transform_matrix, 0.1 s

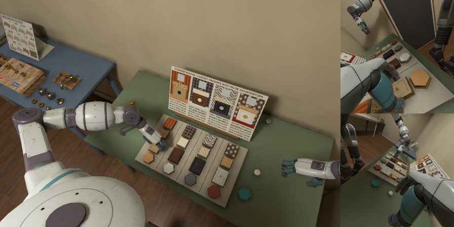R 566 -441 202, -1 -1 -100, 7 100 -1, 70, tips 22 12 153, 34 103 155, 9 103 154. L 473 233 43, 0 1 -100, 0 100 1, 53, tips 22 -20 153, 34 -93 154, 10 -94 154. Base. Camera 160 -197 1143, 41 35 -84, 49 -86 -13
right matrix: -0.998 0.070 -0.006 0.566 0.070 0.997 -0.009 -0.441 0.005 -0.010 -1.000 0.202; gripper: 0.070; thumb: 0.022 0.012 0.153; index: 0.034 0.103 0.155; middle: 0.009 0.103 0.154
left matrix: -1.000 -0.004 -0.003 0.473 -0.004 1.000 0.007 0.233 0.003 0.007 -1.000 0.043; gripper: 0.053; thumb: 0.022 -0.020 0.153; index: 0.034 -0.093 0.154; middle: 0.010 -0.094 0.154
base: 0.000 0.000 0.000

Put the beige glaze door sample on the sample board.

right matrix: -0.998 0.070 -0.006 0.567 0.070 0.997 -0.009 -0.441 0.005 -0.010 -1.000 0.202; gripper: 0.071; index: 0.034 0.104 0.155
left matrix: -1.000 -0.004 -0.002 0.473 -0.004 1.000 0.007 0.233 0.002 0.007 -1.000 0.043; gripper: 0.056; thumb: 0.022 -0.018 0.152; index: 0.034 -0.095 0.154; middle: 0.010 -0.096 0.155
